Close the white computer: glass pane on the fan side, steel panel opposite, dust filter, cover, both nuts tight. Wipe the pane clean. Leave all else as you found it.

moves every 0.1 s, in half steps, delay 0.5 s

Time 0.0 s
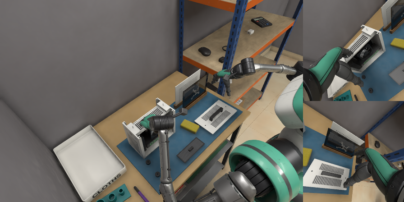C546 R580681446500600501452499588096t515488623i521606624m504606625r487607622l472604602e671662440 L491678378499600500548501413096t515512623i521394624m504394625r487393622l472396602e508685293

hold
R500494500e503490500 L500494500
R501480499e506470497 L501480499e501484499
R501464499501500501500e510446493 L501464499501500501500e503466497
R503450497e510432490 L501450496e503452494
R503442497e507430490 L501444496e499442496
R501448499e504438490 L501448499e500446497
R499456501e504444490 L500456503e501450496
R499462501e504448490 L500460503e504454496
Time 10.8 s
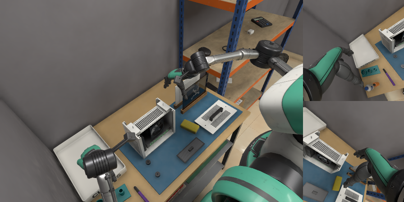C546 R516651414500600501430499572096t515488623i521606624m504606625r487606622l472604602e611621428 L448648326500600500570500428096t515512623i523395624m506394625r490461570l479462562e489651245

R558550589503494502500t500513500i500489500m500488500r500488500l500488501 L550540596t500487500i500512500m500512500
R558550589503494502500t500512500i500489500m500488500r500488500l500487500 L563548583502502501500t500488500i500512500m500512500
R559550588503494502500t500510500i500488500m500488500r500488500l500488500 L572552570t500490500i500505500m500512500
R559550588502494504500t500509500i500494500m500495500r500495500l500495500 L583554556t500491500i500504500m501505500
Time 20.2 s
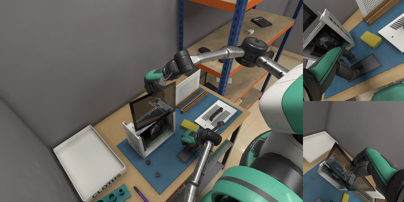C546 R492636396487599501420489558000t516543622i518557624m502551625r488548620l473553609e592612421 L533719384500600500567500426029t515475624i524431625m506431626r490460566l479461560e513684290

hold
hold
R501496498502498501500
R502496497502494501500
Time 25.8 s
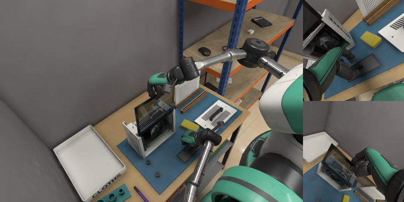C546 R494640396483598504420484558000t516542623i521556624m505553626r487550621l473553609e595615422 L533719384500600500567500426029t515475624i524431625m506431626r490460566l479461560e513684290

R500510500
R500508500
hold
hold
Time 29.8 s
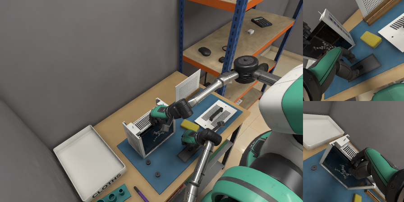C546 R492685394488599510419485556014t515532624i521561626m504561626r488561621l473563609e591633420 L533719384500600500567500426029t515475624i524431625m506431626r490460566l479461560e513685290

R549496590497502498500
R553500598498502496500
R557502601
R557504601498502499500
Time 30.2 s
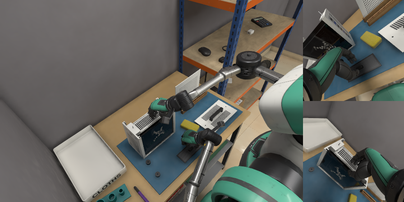C546 R493675396488599510419485556026t515526624i521567626m504567626r488568621l473570609e594628422 L533719384500600500567500426029t515475624i524431625m506431626r490460566l479461560e513685290

R555508600498504499500
R555510600497504498500
R555512600
R557514601498502499500
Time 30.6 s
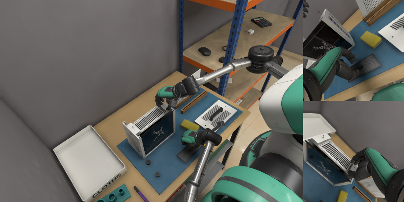C546 R503672414490599508419487557027t515526624i521568626m504568626r488569621l473571609e608626427 L533719384500600500567500426029t515475624i524431625m506431626r490460566l479461560e513685290

R557514601498504499500
R555514600497504498500
R555514600
R555514597500502497500
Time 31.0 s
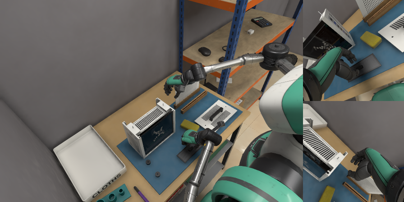C546 R514673434491599507420489559027t515526624i521568626m504568626r488569621l473571609e623626429 L533719384500600500567500426029t515475624i524431625m506431626r490460566l479461560e513685290

R551514592
R544512581498502499500
R534510564498502499500
R525506544
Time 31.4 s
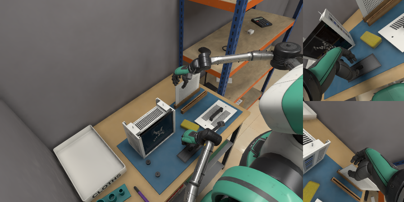C546 R525676452492600506421490561027t515526624i521568626m504568626r488569621l473571609e634626429 L533719384500600500567500426029t515475624i524431625m506431626r490460566l479461560e513685290

R513504522
hold
hold
hold
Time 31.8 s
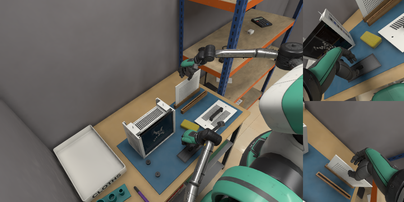C546 R536679472494600505421492561027t515526624i521568626m504568626r488569621l473571609e638626428 L533719384500600500567500426029t515475624i524431625m506431626r490460566l479461560e513685290

hold
hold
hold
R501514498
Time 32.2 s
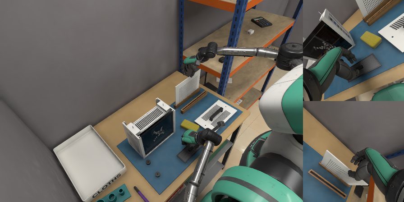C546 R540680480495600504422493562027t515526624i521568626m504568626r488569621l473571609e639627428 L533719384500600500567500426029t515475624i524431625m506431626r490460566l479461560e513685290

R502528497t500503500i500496500m500496500r500498500l500497500
R502536497t500505499i500497499m500498499r500494500l500494500
R501532498t501518495i499490497m500495498
R500528500t500503500i500498500m500497500r500498500
R498522499t501510497i500494499m500496499r500499500
R498514499t499493503i500503502m500500501
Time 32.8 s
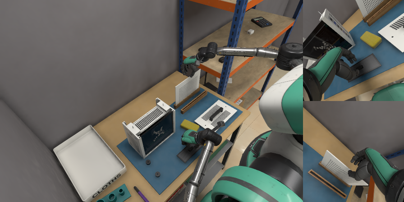C546 R540681480495600504422493562027t515526624i521568626m504568626r488569621l473571609e639627428 L533719384500600500567500426029t515475624i524431625m506431626r490460566l479461560e513685290

Rt501505498i500497499m500498499
Rt499494502i500503501m500501501
Rt500498501i500498500m500498500r500498500l500497500
Rt499499502i500498501m500497501r500496500l500495500
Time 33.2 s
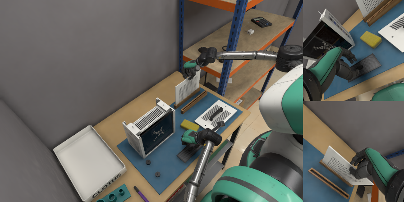C546 R540688479495600504422493562010t516537622i521560624m504563624r488564621l473565609e638629428 L533719384500600500567500426029t515475624i524431625m506431626r490460566l479461560e513685290

Rt500503501i500496500m500496500l500495500
Rt500504500i500495500m500495500r500496500l500495500
Rt500505500i500495500m500495500r500496500l500495500
Rt500505500i500495500m500495500r500496500l500495500
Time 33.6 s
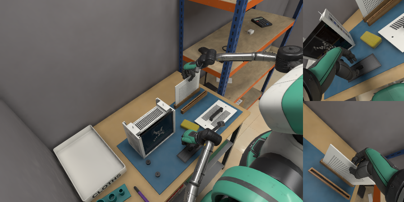C546 R540690479495600504422493562009t516537623i521560625m504562625r488563621l473565609e638630428 L533719384500600500567500426029t515475624i524431625m506431626r490460566l479461560e513685290

Rt500499500i500499500m500495500r500496500l500495500
Rt501509497i499494498m500499499r500493500l500495500
Rt503525489i499486494m500496497
Rt505538479i498479490m501492495
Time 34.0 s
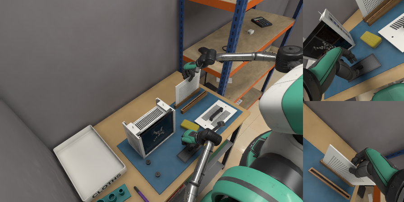C546 R540690479495600504422493562006t515537625i521557625m504558625r488559621l472559609e638630428 L533719384500600500567500426029t515475624i524431625m506431626r490460566l479461560e513685290

Rt505539477i498476488m501490495r501495497
Ri497475487m501490494r501494497
hold
Rr500495498
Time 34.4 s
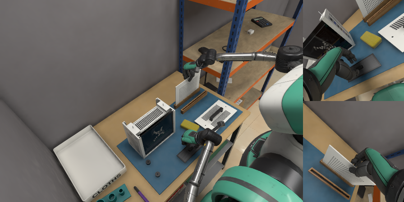C546 R540690479495600504422493562001t515538625i521555626m504553625r488553622l472553609e638630428 L533719384500600500567500426029t515475624i524431625m506431626r490460566l479461560e513685290

Rm499490495
hold
hold
R500492500r501494497
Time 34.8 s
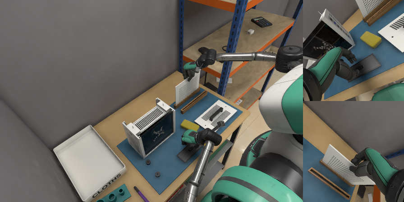C546 R540690479495600504422493562000t516541624i521554626m505553625r488550621l472551609e638630428 L533719384500600500567500426029t515475624i524431625m506431626r490460566l479461560e513685290

R500482500
R498462499
R495444496
R489422492e498472503
R478410486e489468504
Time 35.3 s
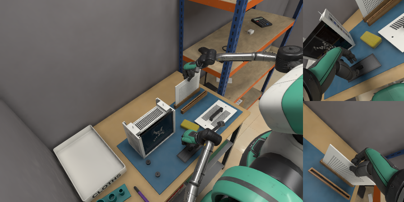C546 R540690479495600504422493562000t516541624i521554626m505552624r487550621l472551609e638630428 L533719384500600500567500426029t515475624i524431625m506431626r490460566l479461560e513685290

R463406477
R445414466499498502500
R430424457 L500500500
R422432451500498503500
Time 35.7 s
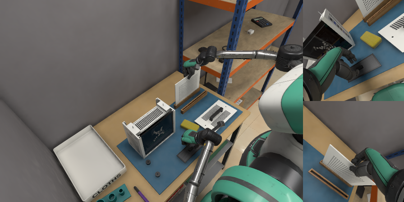C546 R540684479495600504422493562000t516541624i521554626m505552624r487549621l472551609e639628428 L533719385500600500567500426029t515475624i524431625m506431626r490460566l479461560e513685290

R417440444
R416442441500498503500
R417444437t503538478m500491496r502495498
R418446435498498503500
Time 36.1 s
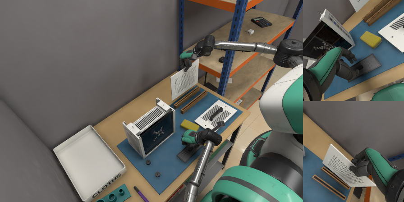C546 R533666475494600504422493562000t516541624i521555626m505552624r487549621l472551609e635622429 L534719384500600500567500426029t515475624i524431625m506431626r490460566l479461560e513684290

R419448431
R422450428499498504500
R425452423
R428456420500498503500
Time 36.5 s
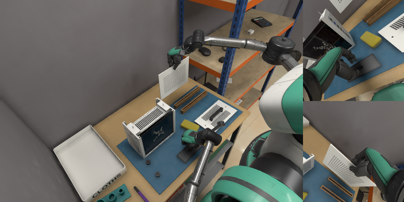C546 R518655465493600504421492561000t516541624i521555626m505552624r487549621l472551609e622619429 L533719385500600500567500426029t515475624i524431625m506431626r490460566l479461560e513684290

R430462417500498503500
R433468416
R438472420499500504500
R444478425
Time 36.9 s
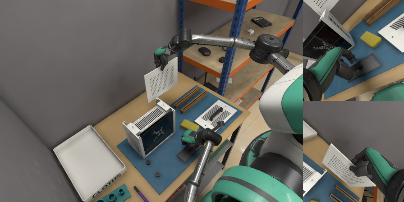C546 R499644450491600502420491560000t516541624i521555626m504552625r488549621l472551609e607614427 L533719385500600500567500426029t515475624i524431625m506431626r490460566l479461560e513684290

R456484436500498503500
R467494450
R479502469t502537478i498474486
R487508480499500502500
